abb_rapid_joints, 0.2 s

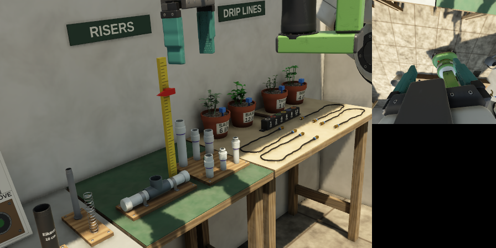R joints 39 113 -68 111 -60 101 -101, 640 139 524, 0 0 -100, 0 -100 0, 94. Torso joints 489. Base. Camera 302 698 619, 52 -79 -33, -85 -52 -8
MoveAbsJ [38.6,113.3,-67.9,110.6,-59.9,100.6,-100.5], vmax, fine, tool0;
g_MoveTo 94.0;
Set_torso [488.5];
Set_base [0.0,0.0,0.0];

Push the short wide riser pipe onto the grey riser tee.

MoveAbsJ [38.6,113.2,-67.9,110.6,-60.0,100.6,-100.5], vmax, fine, tool0;
